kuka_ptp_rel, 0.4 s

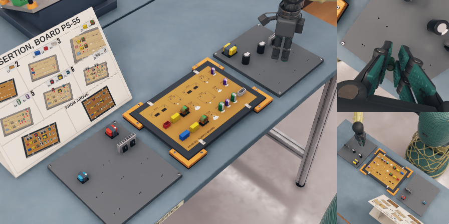R joints 135 57 53 111 -68 -85 12, 660 -328 80, 0 -1 -100, 55 -84 0, 14. Torso joints 440. Camera -68 724 1102, 53 -44 -72, -63 -77 0

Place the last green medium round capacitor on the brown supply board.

PTP_REL {A1 -5.74, A2 -10.14, A3 6.52, A4 -1.76, A5 1.85, A6 2.95, A7 -20.70}
GRIP(0.0)
SET_torso({t1 1.5})
